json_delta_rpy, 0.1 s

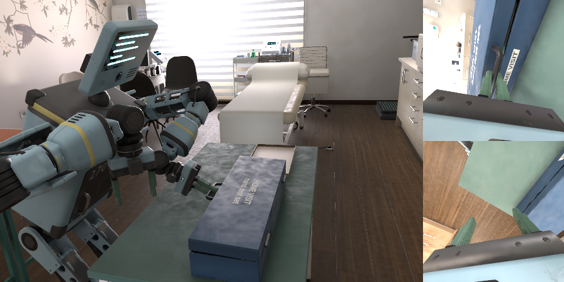R 382 -268 229, 0 0 -100, 71 70 0, 81. L 491 30 104, 90 -1 -44, -44 0 -90, 10. Base. Camera 850 -1016 654, -30 90 -32, 95 30 -7

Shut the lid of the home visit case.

{"left": {"position": {"x": 0.5, "y": 0.5, "z": -1.8}, "rotation": {"roll": -0.1, "pitch": -0.3, "yaw": 0.3}, "grip": 0.06}}
